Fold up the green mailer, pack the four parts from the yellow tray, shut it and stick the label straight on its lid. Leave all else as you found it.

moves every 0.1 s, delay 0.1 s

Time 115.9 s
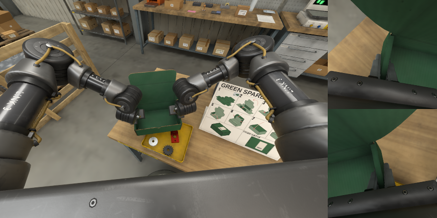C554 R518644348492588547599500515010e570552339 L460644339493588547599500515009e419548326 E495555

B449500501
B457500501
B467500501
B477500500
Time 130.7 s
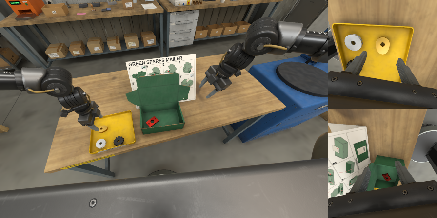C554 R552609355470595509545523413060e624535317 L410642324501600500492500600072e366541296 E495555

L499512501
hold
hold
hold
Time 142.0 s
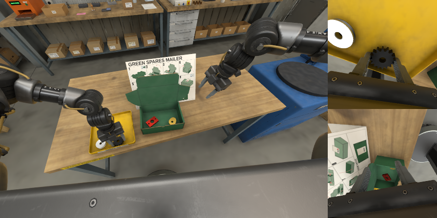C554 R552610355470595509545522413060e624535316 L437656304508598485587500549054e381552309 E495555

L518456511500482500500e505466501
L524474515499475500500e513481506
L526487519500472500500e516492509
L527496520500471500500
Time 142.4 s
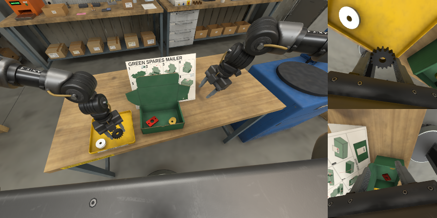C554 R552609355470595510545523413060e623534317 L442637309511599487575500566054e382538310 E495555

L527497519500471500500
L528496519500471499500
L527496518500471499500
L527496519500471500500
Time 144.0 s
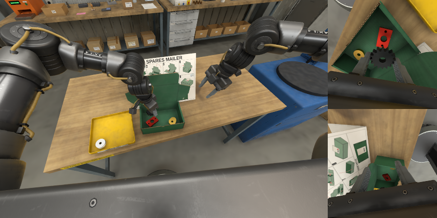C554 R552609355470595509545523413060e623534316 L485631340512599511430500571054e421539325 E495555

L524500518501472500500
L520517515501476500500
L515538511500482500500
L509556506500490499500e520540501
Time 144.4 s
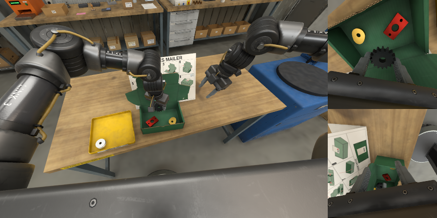C554 R552609355470595509545523413060e623534316 L494633347506599516408500540054e434542326 E495555

L503561502e513541499
L499548500
L498529499
L498512499
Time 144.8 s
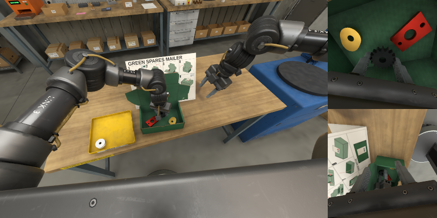C554 R552609355470595509545523413060e623534316 L497654348506599516405500532054e440557326 E495555

hold
hold
hold
L500500500500500500513
hold
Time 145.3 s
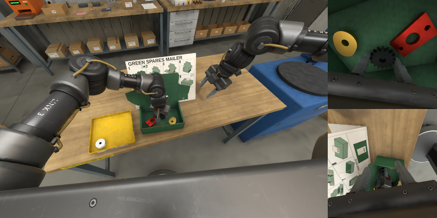C554 R552609355470595509545523413060e623534316 L496658348506599516405500532054e440560326 E495555

hold
hold
L500495500
L500472500
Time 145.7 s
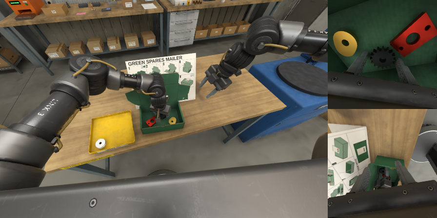C554 R552609355470595509545523413060e623534316 L496657348506599516405500532067e440560326 E495555

L499447499
Re501500500 L493434496500504501500e486451502
L486439491500509501500e479451499
L471461484500517500500
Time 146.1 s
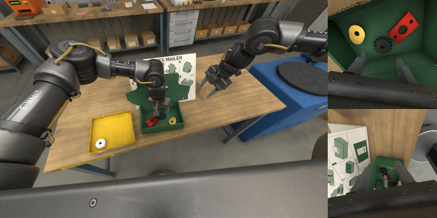C554 R552609355470595509545523413060e623535316 L495638347506598516406500535067e436549326 E495555

L458486477500525500503
L449500474499530500500
L448504473499531500500
L450505472499531501500e443498486
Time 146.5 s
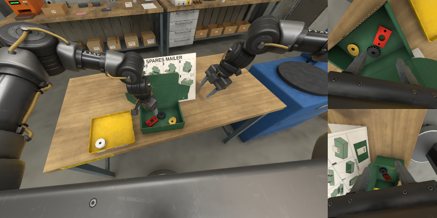C554 R552608355470595509545523413060e624534316 L479631339512598514423500564070e418539324 E495555

L451505471500531501500e446498483
L451505471500530500500e447500479
L450505471499530500500
L449505472499530500503
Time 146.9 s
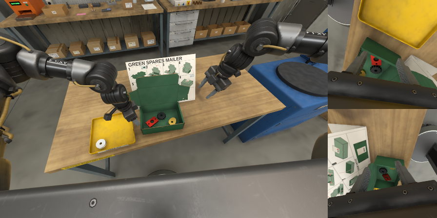C554 R552610355470595509545523413060e623535317 L459634327516598508457499590070e396540318 E495555

L449505473500530500500
L450505472500531500500
L450504471500531501500
L450504472500530501500e461499463
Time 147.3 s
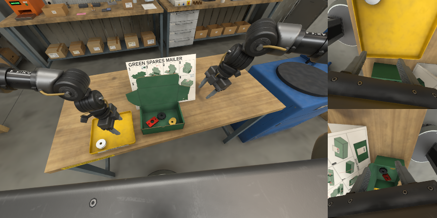C554 R552610355470595509545523413060e624535316 L439636316518598501498500600073e375542305 E495555

L450505473500530500500
L450508473499530500503
L453513474499528501500
L467526482500520501500
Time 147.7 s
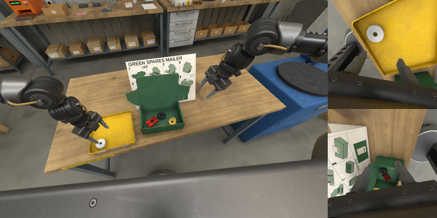C554 R552610355470595509545523413060e624535316 L419638305517598493538500593076e360542289 E495555

L483536491500511500500
L495528497500504500500
L498512500
hold
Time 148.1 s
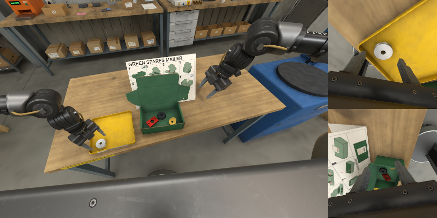C554 R552610355470595509545522413060e624535316 L413649301515598491551500586076e355549283 E495555

hold
hold
L501509499500500500488e504502506
L502518500e505508507
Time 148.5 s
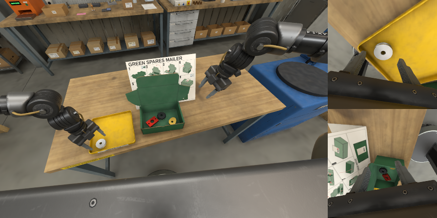C554 R552609355470595509545523413060e624535317 L412649302515598491551500586076e355550284 E495555

L502523500
L501520500
L500512499
L500505499
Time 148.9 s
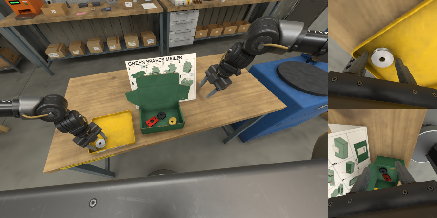C554 R552609355470595509545523413060e623534316 L413657301515598491551500586064e357553285 E495555

hold
L500500500500500500473
hold
L500500500
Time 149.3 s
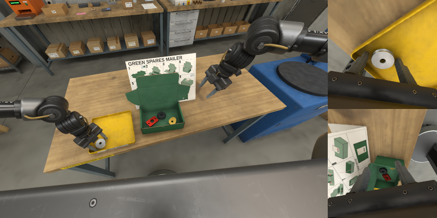C554 R552609355470595509545523413060e623534316 L413657301515598491551500586062e357554286 E495555

hold
hold
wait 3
L501472501
L505447502
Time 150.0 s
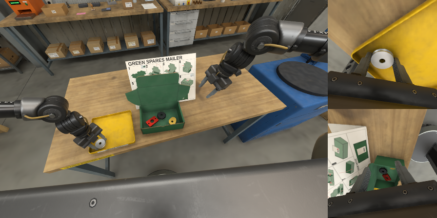C554 R552609355470595509545523413060e623534316 L413657301515598491551500586050e357554286 E495555

L521442508500502500500
L540457513500503501500e526471533
L556475520499505501500e543480551
L564487524500505500500e553487554
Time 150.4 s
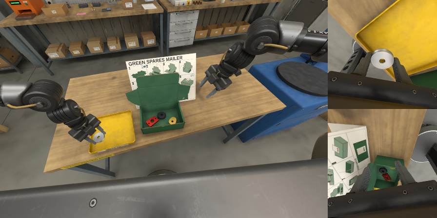C554 R552609355470595510545523413060e624535317 L421639305515599491552500585050e360543290 E495555

L566493524500505500500e559494551
L566494523500505500500e560496545
L566493523500505499500e561496538
L567494523500505499500e564495533
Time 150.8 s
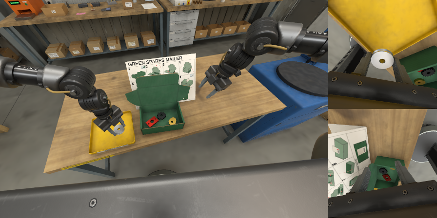C554 R552610355470595509545522413060e623535316 L446635313513599490558501581050e383539310 E495555

L566493524500505500500
L567493524500505500500
L566494524501505500500
L565497523501505499500
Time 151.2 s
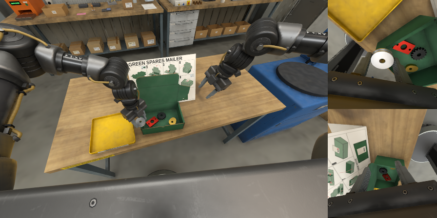C554 R552610355470595509545523413060e623535316 L473633323513598488564501577050e409538322 E495555

L555513520501505499500
L543533515
L523553509501502500500e533537503
L508561504e519542500
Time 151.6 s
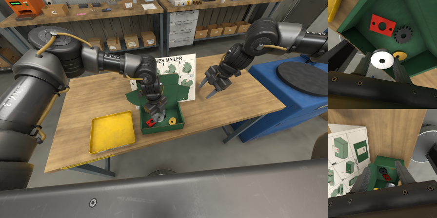C554 R552610355470595510545523413060e623535317 L495638331512598488569501573050e432543326 E495555

L498551501e508534499
L497533500
L498514500
hold
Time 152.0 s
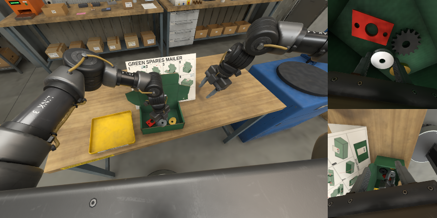C554 R552609355470595509545523413060e624535316 L498657332512599488569500572050e439556326 E495555

hold
L499500500
hold
hold
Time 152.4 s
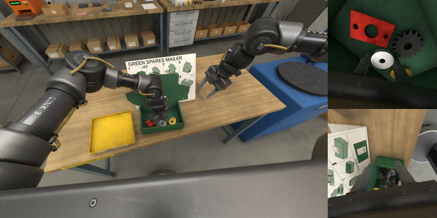C554 R552609355470595509545523413060e623535316 L498658332512599488569500572050e438557326 E495555

R483480500498503502506 L500500500500500500510
R466461501497507504513 L500495500
R455449502496508505500 L499472499
R453451502496508505517e472472512 L497446499500499500500
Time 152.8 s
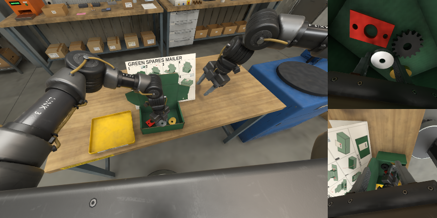C554 R545602355468594509540522411061e619531318 L497658332512599488569500572059e438557326 E495555

R452454506495509506500 L492432500500497500496
R450460513495510507504 L483434500501493501479
R448472524495510508500 L461453500503486503500e461461494
R446483533495510508500 L440473500505479505465e448473491
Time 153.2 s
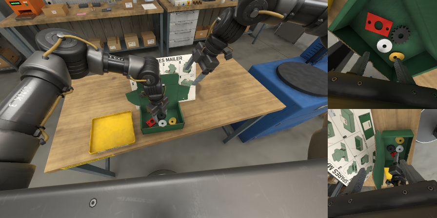C554 R527584358462592507527519406082e607522324 L495635333512599490566499575058e431541326 E495555

R445492539494510508500 L427485501506474506500
R449496538495510507500 L425488501507473506479
R468499525497507504500 L425488501507473506500
R488500510499503502503 L429487503507475506491e449487479
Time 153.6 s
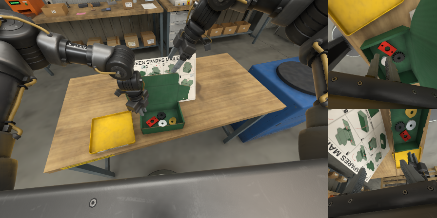C554 R506579372453588505512513402082e589522331 L469626332507600501539496592009e410532321 E495555

L441486520505483505500e461487481
L455486539503492504500e478488487
R502500501 L475489549501499503500
L493491546501503502500
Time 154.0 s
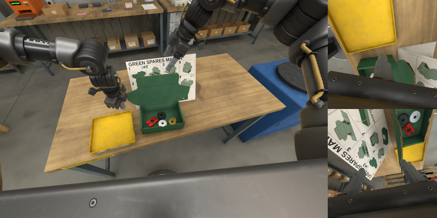C554 R502579374452588506510512401085e585523333 L445621340499600510516490598000e393527315 E495555

L502495530
hold
L502499500500501500500
hold
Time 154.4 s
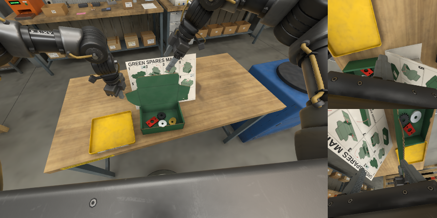C554 R502579374452588506510512401085e585522332 L443618352498599510518490598000e396526315 E495555

hold
L500501501
hold
hold
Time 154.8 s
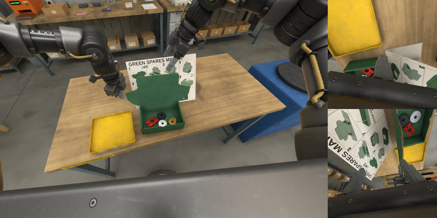C554 R503579374452588506510512401085e585522332 L443618352498599510519490598000e397526315 E495555

R501500500
hold
hold
hold
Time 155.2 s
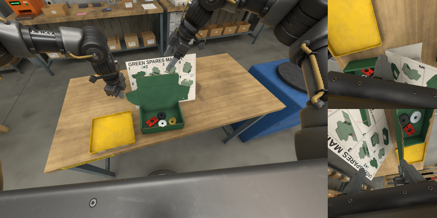C554 R503579375452588506510512401085e585523332 L443618353498599510519490598000e397526316 E495555

R500506499
R500511498
R501513496
R501510494
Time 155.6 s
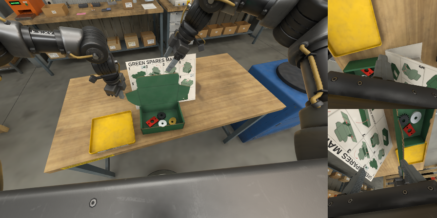C554 R503581374452588506510512401085e585524333 L443618353498599510519490598000e397526315 E495555

R501507490
R502506485
R503509479e515504497
R504515475
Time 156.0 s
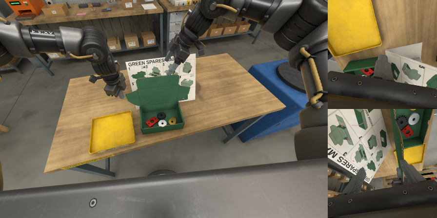C554 R503584371452587506509512401085e588526333 L443618353498599510519490598000e396527316 E495555

R504524474
R503533477
R502540484501499499500
R500542493500499499500
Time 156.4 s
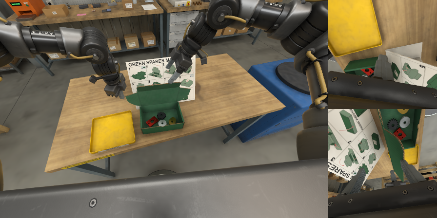C554 R505589361451587505509510401085e594530333 L443618353498599511519490598000e396527317 E495555

R499537499499498499500
R498533502498497499500
R497531505497497499500
R497528509496497499480
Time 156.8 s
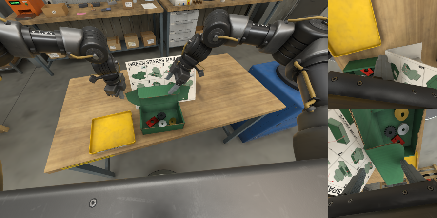C554 R505603358452588501512508401085e595538333 L443619352498599510519490598000e396527315 E495555

R497520509
R498512505499500500461
R499506502
R499504500501500500462
